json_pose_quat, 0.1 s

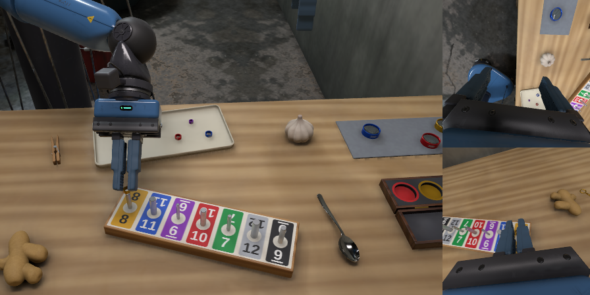R 488 -352 80, 44 -68 -59, -84 -54 0, 10. L 558 90 197, 8 -2 -100, 48 -87 6, 94. Camera 805 -637 546, -35 63 -69, 85 52 4
{"right": {"position": [0.488, -0.352, 0.080], "rotation": [0.219, 0.783, -0.425, 0.398], "gripper": 0.010}, "left": {"position": [0.558, 0.090, 0.197], "rotation": [0.021, 0.967, 0.250, 0.036], "gripper": 0.094}}

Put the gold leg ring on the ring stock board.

{"right": {"position": [0.488, -0.352, 0.076], "gripper": 0.000}}
